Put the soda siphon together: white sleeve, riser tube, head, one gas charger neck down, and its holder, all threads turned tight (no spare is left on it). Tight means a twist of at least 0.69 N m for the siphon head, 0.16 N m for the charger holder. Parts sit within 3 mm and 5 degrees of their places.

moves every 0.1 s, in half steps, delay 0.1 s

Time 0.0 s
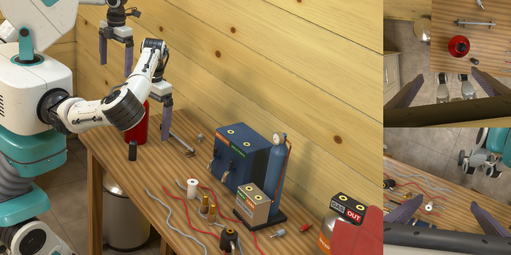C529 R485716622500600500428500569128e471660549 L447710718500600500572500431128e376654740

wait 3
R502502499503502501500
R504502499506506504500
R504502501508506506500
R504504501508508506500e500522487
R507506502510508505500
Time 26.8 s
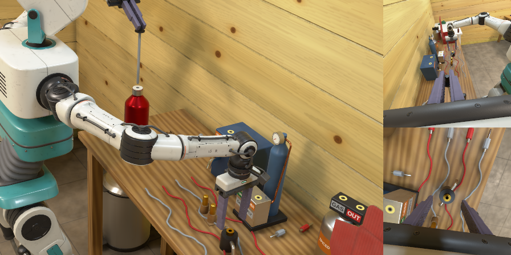C529 R551760571500600500420500440075e482681543 L470666717550550429418500443012e371670772

L497504499
L497510499
L499512498
L500510500
L500510500
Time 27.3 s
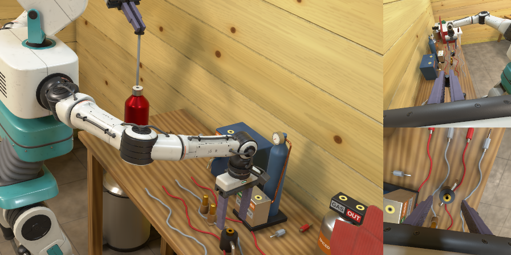C529 R551760571500600500420500440075e482681543 L469668716550550429418500443012e370671772

L500510500
L500512500
L500512500
L500510500e494496500
L500510500e494494500
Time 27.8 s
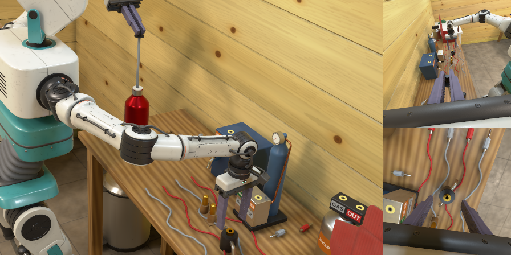C529 R551760571500600500420500440075e482682543 L469671716550550429418500443012e369672773

L500512500e498502501
L500516500
L500520500
L500526500
L503530501501502504500
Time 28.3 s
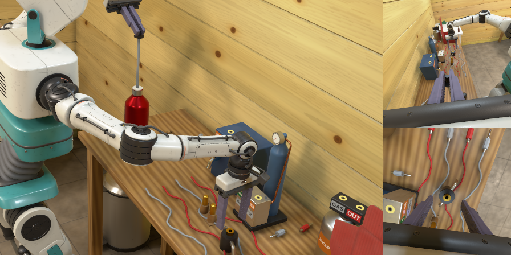C529 R551760571500600500420500440075e482682543 L469672716551549429418501442012e368673773

L503530501
L502530499
L502530499
L500528500
hold
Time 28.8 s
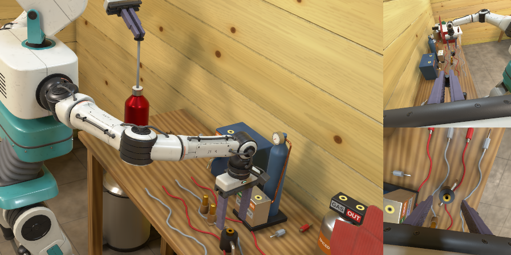C529 R551760571500600500420500440075e482682543 L469674716551548429418501443012e368674773

hold
hold
L502534499
L502550499
L503562501
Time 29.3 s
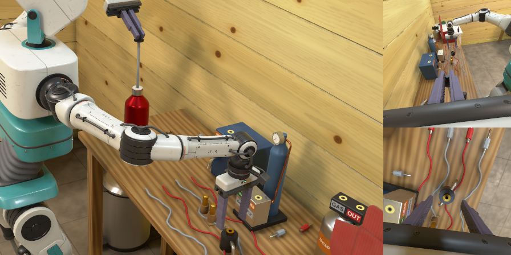C529 R551760571500600500420500440075e482682543 L469677716551548429418501443012e367675773

L503570501
L501580502
L500586500e486520502
L500590500e488520502
L501590502
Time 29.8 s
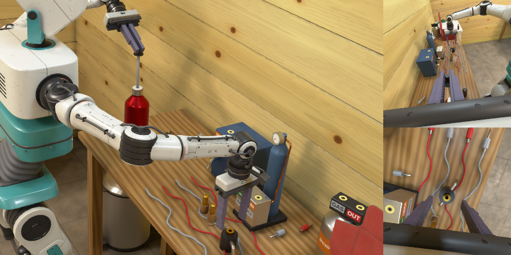C529 R551760571500600500420500440075e482682543 L469690716551548428418501443012e365680774

L501590502
L500590500
L500590500
L500590500
L498586501
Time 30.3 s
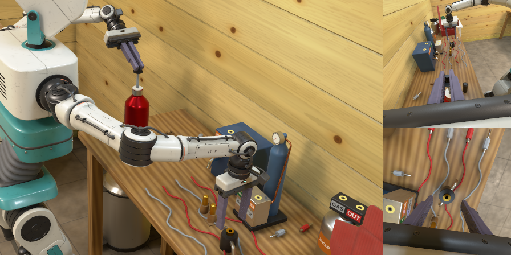C529 R551759571500600500420500440075e482682543 L470709717551548428418501443012e362689774

L498580501e499518498
L499572503
L499562503
L498554501
L498546501
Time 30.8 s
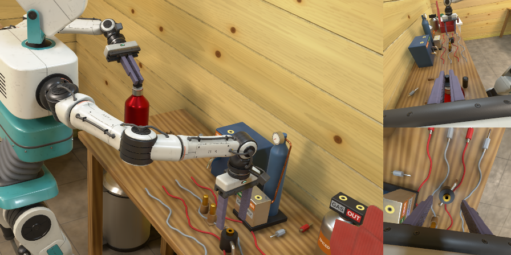C529 R551760571500600500420500440075e482682543 L470721717550548428418501443012e361693774

L498536501
hold
hold
L498514501
L498500501504500505534
L498496501
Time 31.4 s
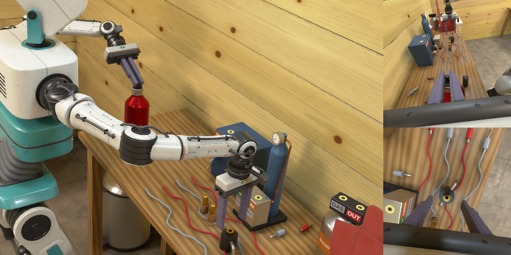C529 R551760571500600500420500440075e482682543 L470722717550549428418500443012e361693774

hold
hold
hold
hold
hold
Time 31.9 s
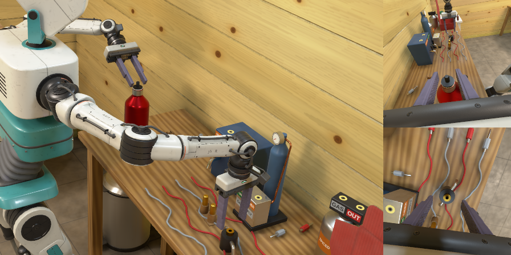C529 R551759571500600500420500440075e482682543 L469721717550550429418500443046e361692774

hold
hold
R500524500 L494476513
R502546499 L481452525
R501560497 L458438539e459470503
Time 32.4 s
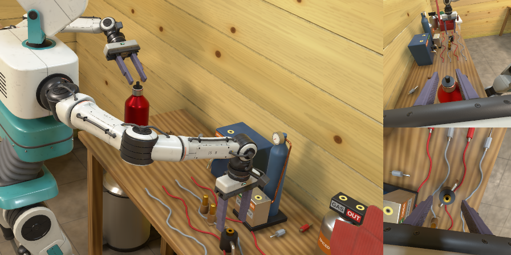C529 R551764571500600500420500440075e483682544 L468716719550550429418500443046e360691774

R499562498 L434438549
R498552501 L421448553
R501538502499500498500 L421466547
R502524499 L435480534
R500512500500500500461 L455490523
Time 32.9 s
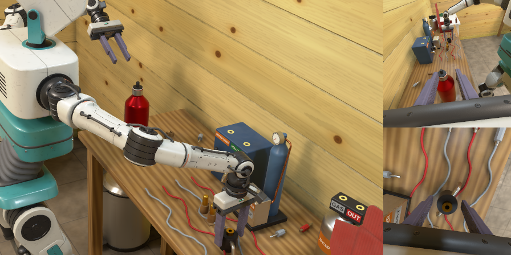C529 R551777571500600500420500440075e485684546 L449704732550550429418500442046e342686773

R500504500 L477496512
hold
hold
hold
hold
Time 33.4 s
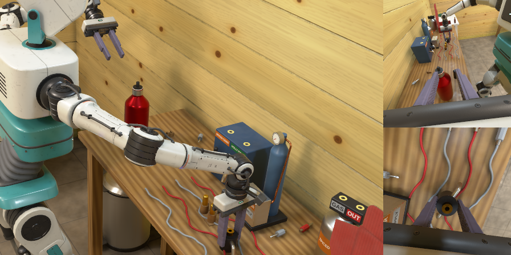C529 R551777571500600500420500440051e485684547 L446703733550550429418500443046e339686772

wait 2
R500480500
R497456499
R484436489
R465428476
R446430463
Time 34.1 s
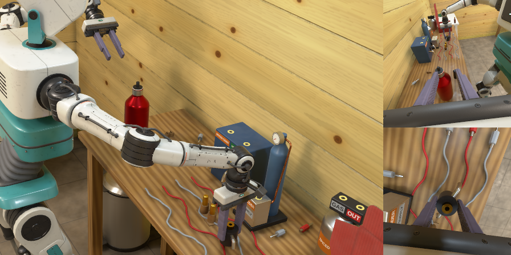C529 R549767569500600500420500440051e479684540 L446703733550550429418500443046e340686772

R434436454
R435448456
R446460463
R460472473
R473482482e473518488
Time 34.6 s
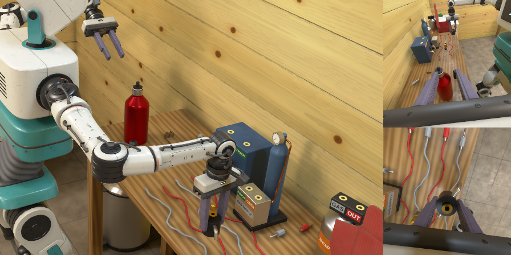C529 R533753559500600500420500440051e463688529 L446703733550550429418500443046e340686772

R484492490e490510495
Re497500499
R500500500
hold
hold
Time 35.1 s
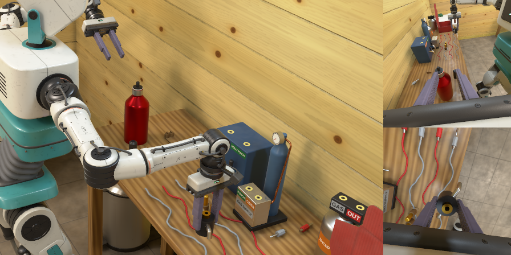C529 R530751557500600500420500440051e461689529 L446703733550550429418500443046e340686772

hold
B500500505
B500500519
R501498502 B500500537
L499500503 B501500550
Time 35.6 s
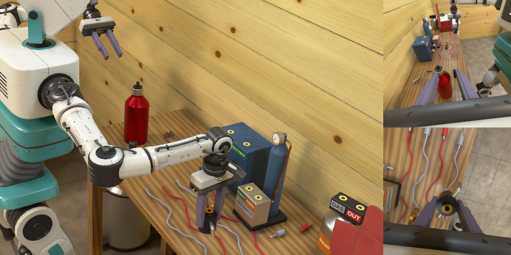C529 R534751562500600500423500437051e464689530 L443703735552550431420500440046e337686771

R499498504 B501500554
L498500501 B500500547
B500500531
R499500496
R501500496 L504500499
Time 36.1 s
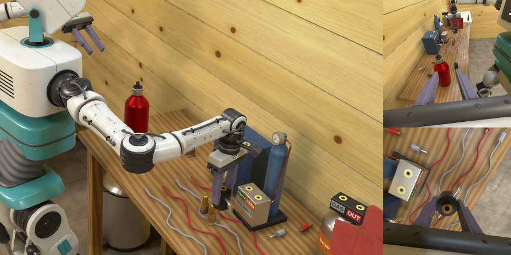C529 R544751588500600499434499425051e482689547 L426703744563550440431500428046e314686761

hold
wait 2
L500500500
hold
hold
R488488521500488500500 L516524491497498499540
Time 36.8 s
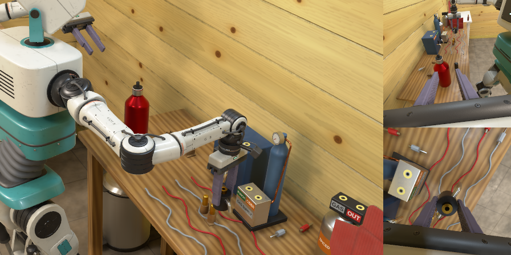C529 R544751587500600500433500426051e481689546 L427703744562550440430500428046e315686762

R476476542500476500500 L534550482496496495540
R463464567500464500500 L552578472494496494540
R453458583500454500500 L565596466491494492540
R448454591500448500500 L572606462491494490540
R446452593501446502500 L570604462492494490540e542548507
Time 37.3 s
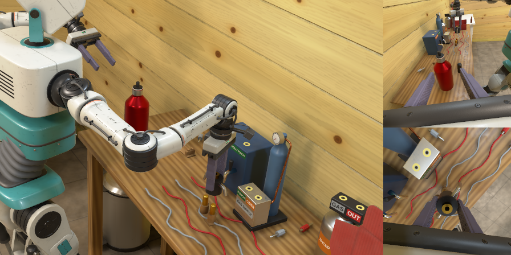C529 R536744600501600500454500411051e484688548 L438719738566544439433499426079e320692763

R446454593501446502500 L563594467492492490540
R446456593501448502500 L554580472495492491526
R445456594501448502500 L539560479496496495500
R445456596501446502500 L527540487497496497500
R445458596503446501500e543462566 L513520496
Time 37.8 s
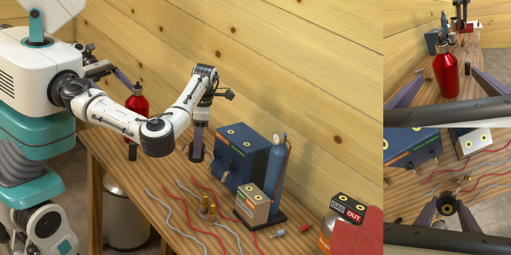C529 R520731628500600499508499400051e497680562 L454743729572534440436500423128e332707764

R445460596503446501500e539458567 L504506499
R445462596500448500500e537452580
R444464598500448500500
R444466598503446501500
R444468598503446501500
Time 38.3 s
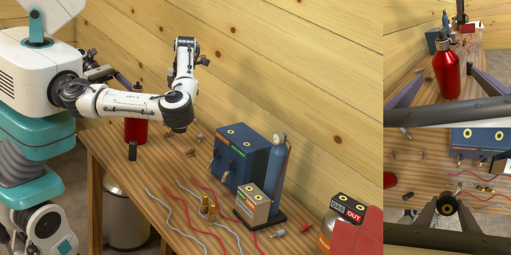C529 R505720655501600499556499417051e506668584 L455745729573534441437500422128e332708764

R446470598501446502500
R444472598501446502500e506464603
R444474598502448499500e498464602
R444476598502448499500e490470604
R443480601502446499500e482478607
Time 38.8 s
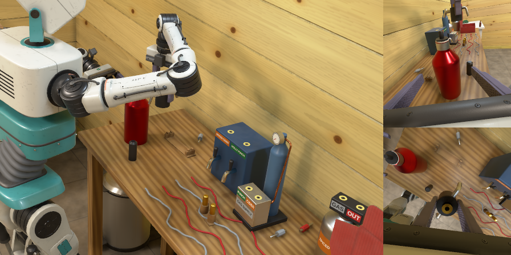C529 R490713681500600499589499455051e507659613 L455744729573534441437500422128e332708763

R443484601503446501500e475484605
R443486601503448501500e469488603
R444490598502450499500e462494601
R451494588502454499500e460498589
R459496573502462499500e462500571
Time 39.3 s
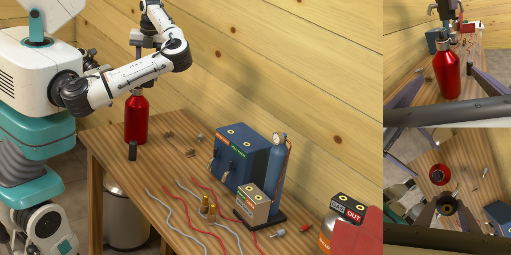C529 R474709708500600499600500503051e498656641 L455745729573534441437500422128e332708764

R471498554502472499500e470500550
R482500535502482499500e479500532
R493500517500490500500
hold
R500498500
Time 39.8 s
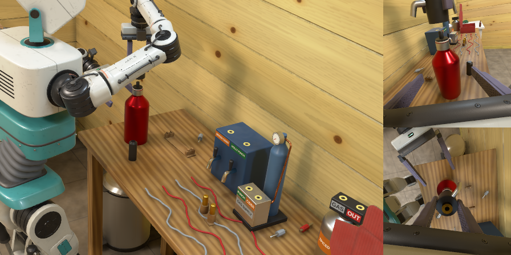C529 R468709719500600499597500523051e493656650 L455744729573534441437500422128e332708764

hold
L502500499
L515506489
L530514475
L542520467e543512503
L547522464502500499500e551512502
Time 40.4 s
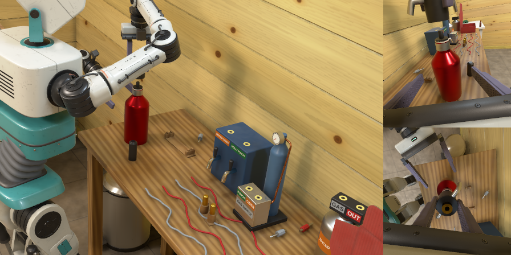C529 R468709719500600500597500523051e493656650 L459746726573534441437500422128e335709764

L549522463e550514498
L545522464500500500500e549514496
L535518472e539512496
L525512479
L515508487
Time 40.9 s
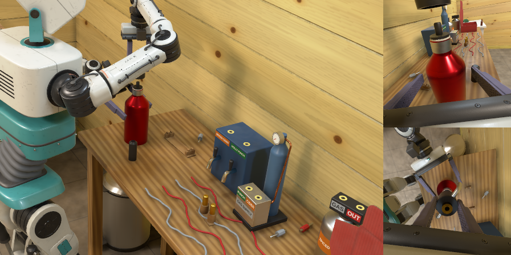C529 R468709719500600500597500523051e493656650 L471751717573534440437500423128e348713763

L506504494
hold
L502500499
L502500499500500500460
L500500500500500500460
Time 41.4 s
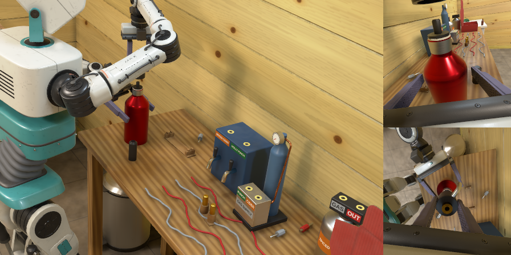C529 R468709719500600500597500523051e493656650 L473753715573534441437500422128e350714763

L498500501500500500460
hold
hold
L499500498500500500466
hold
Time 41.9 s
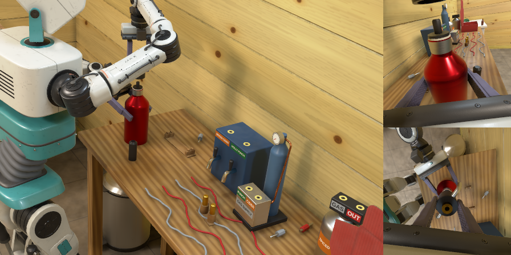C529 R468709719500600500597500523051e493656650 L473753715573534441437500422093e350714763

hold
hold
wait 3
R500520500503500501500
R500542500
R502544499
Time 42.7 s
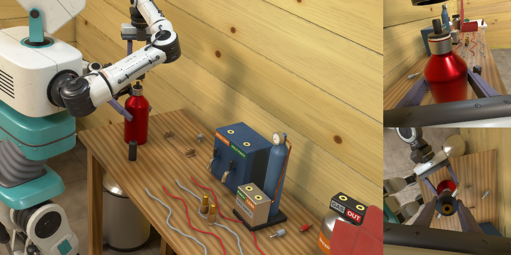C529 R468710719500600500597500523051e493657649 L473753715573534441437500422093e350714763

R500534500
R500518500
R499506498
hold
hold
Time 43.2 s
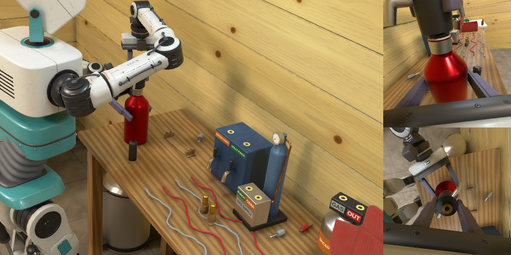C529 R468718719500600501597500523051e495661649 L473753715573534441437500422093e350714763

hold
R500502500
R498506501
R498510501
R500510500
R500510500
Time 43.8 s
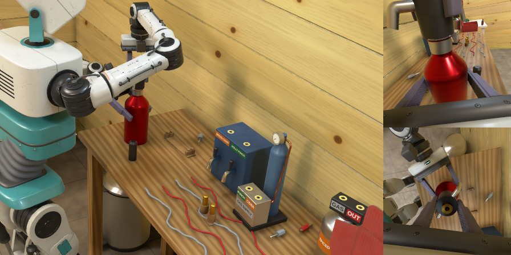C529 R468720719500600501597500523051e495662649 L473753715573534441437500422093e350714763

R500508500
R500508500
R500512500
R500500500 L500500500
hold
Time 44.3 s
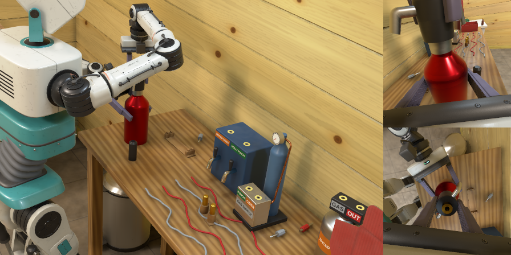C529 R468721719500600500597500523051e496662649 L473753715573534441437500422093e350714763

hold
hold
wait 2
R503502501
R501504502
R499504503
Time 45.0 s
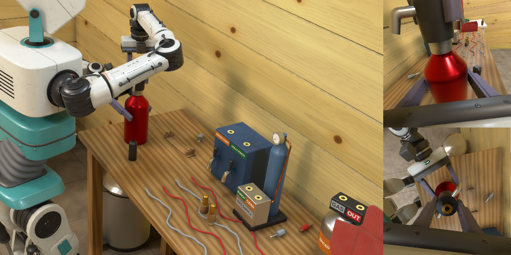C529 R468721719500600500597500523051e496663649 L473753715573534441437500422093e350714763

R497504503500500500500
R496504501
R496504499
R495504497
R496504495
